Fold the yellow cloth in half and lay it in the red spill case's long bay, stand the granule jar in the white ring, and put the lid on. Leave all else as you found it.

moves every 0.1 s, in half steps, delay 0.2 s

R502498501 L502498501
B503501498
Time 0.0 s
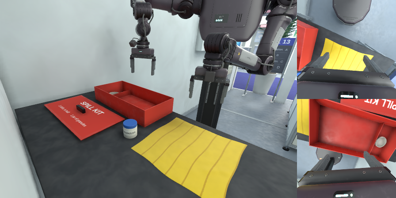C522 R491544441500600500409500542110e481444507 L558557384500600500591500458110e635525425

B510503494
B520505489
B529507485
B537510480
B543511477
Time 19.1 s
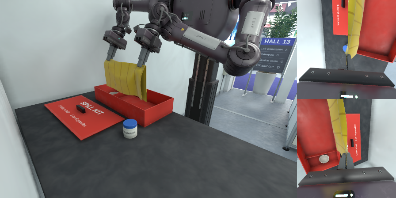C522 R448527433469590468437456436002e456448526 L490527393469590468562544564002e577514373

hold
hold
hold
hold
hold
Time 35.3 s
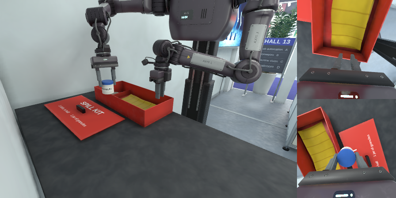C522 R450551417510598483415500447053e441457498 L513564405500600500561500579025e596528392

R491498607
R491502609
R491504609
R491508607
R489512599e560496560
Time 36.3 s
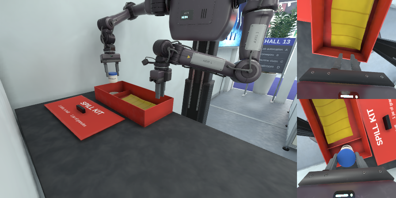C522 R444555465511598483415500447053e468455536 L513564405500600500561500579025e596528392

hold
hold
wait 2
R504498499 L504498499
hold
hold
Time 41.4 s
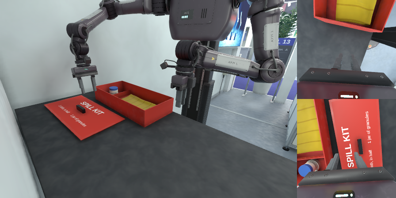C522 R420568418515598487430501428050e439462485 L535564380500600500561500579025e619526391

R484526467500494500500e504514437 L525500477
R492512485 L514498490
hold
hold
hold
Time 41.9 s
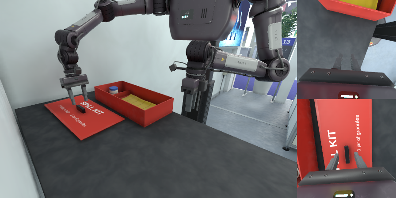C522 R415575408516598487434501425050e439465471 L540564374500600500561500579025e623526393

hold
hold
L502500500
L502500500
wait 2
R502510501
R500522502
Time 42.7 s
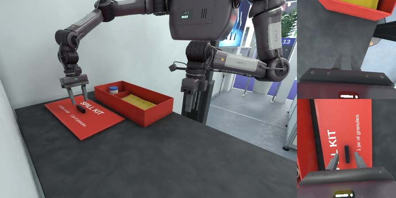C522 R415575409515598487434500425050e439465471 L540564374500600500561500579025e622526393

R500528502499498502500
R500528502
R502526501500500500500
R504524501500500500460
R502518501500500500460
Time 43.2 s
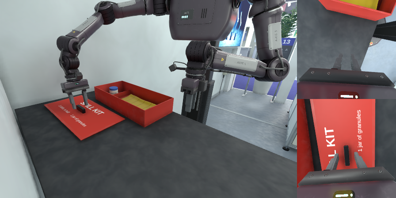C522 R415582409515598487435500424050e440470469 L540564374500600500561500579025e622526393

R502508500500500500460
R502502500
R502500501500500500460
R503498503500500500470
hold
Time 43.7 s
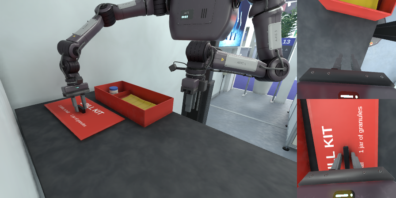C522 R415585409515598487435500424016e440472467 L540564374500600500561500579025e622526393

hold
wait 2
R504478501
R504456501
R503424497 L502498500
R506402501
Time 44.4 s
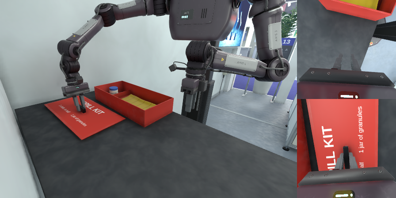C522 R415583409515598487435500424016e440469470 L540564374500600500561500579025e622526393

R515398505
R533412511500502500500e496456542
R558438521
R584460533
R596476541500502498500
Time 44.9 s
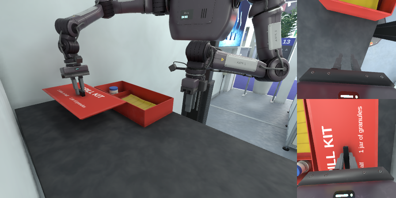C522 R422559412514598487434500425016e438458483 L540564374500600500561500579025e622526393

R599484542
R600488542500502500500
R602492541500502500500
R603498543500502498500
R601502544500502498500
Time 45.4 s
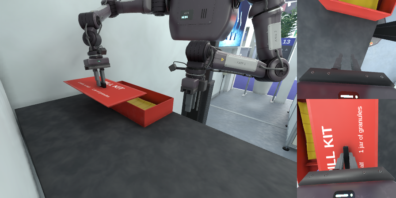C522 R446555422513598486432499427016e442458501 L540564374500600500561500579025e622526393

R597510543
R592514540500502498500 L502500501
R571514532
R546512520
R523506509
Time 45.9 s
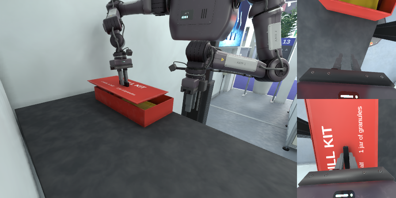C522 R471558434514598486430500428016e446459509 L540564374500600500561500579025e622526393

hold
hold
R502496501
hold
hold
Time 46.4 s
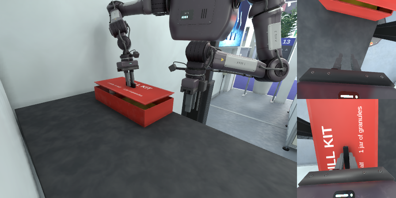C522 R475560436515598486430500428016e446459510 L540564374500600500561500579025e622526393

hold
L504498501
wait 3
R502502500
R502508500
R504510499
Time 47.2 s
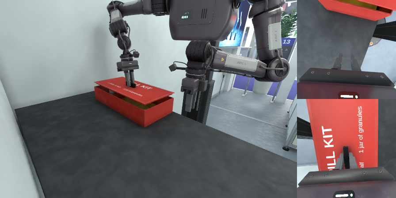C522 R475560436514598486430500428016e446460509 L540564374500600500561500579025e622526393

R502510500e494496485
R502510500e494496485
R501510498e497502488
R502510501e499504494
R502508501e499504496
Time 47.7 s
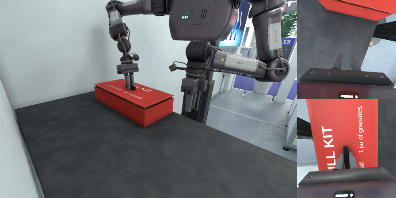C522 R475564435515598486431500428016e444460507 L540564374500600500561500579025e622526393

R502506501
R502504501
R502504500
R504504499
hold
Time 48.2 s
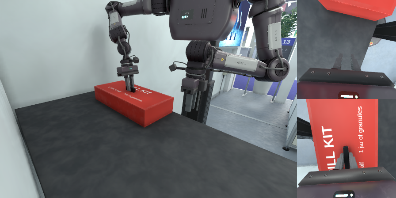C522 R475566435515598486431500428016e444460506 L540563374500600500561500579025e622526393

hold
R502498500 L502500500
hold
hold
hold
R502496501
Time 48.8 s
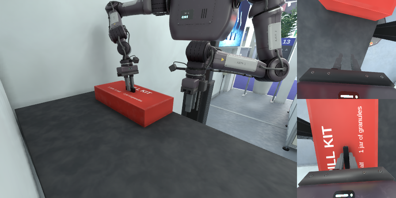C522 R475566435515598486430500428016e444460506 L540564374500600500561500579025e622526393

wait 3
R504496499500500500540
R504498499500500500540
R502498500500500500540
R502498501500500500540
R502500501500500500528
R502500501
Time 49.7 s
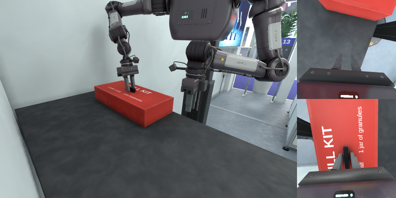C522 R475566435515598486430500428040e444460506 L540564374500600500561500579025e622526393

hold
hold
hold
R502492501500500502500
R504480501
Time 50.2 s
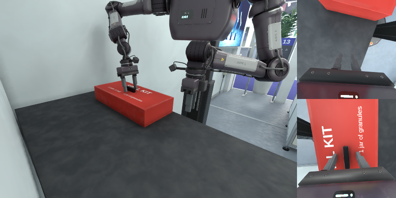C522 R475566435515598486431500428060e444460506 L540564374500600500561500579025e622526393

R504456501
R504430499
R504414501
R502410501
R502426500
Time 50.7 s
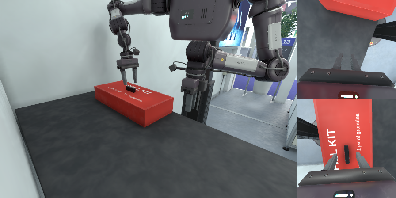C522 R475552435514598486430499428060e447458511 L540564374500600500561500579025e622526393

R504448499
R504470499
R502488500
hold
hold
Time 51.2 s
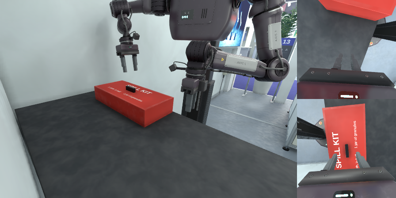C522 R475540435514598486430500428060e448456514 L540564374500600500561500579025e622526393

hold
hold
hold
hold
hold
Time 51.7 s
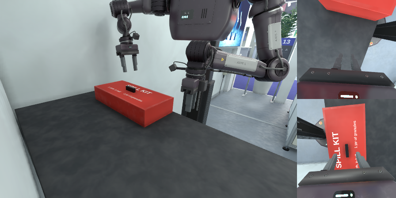C522 R475540435514598486430500428060e448456514 L540564374500600500561500579025e622526393

hold
hold
hold
hold
hold
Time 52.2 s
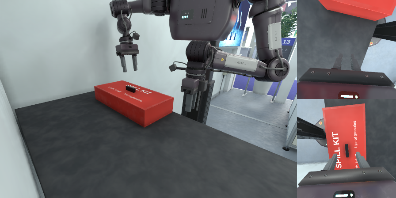C522 R475540435514598486431500428060e448456514 L540564374500600500561500579025e622526393

done
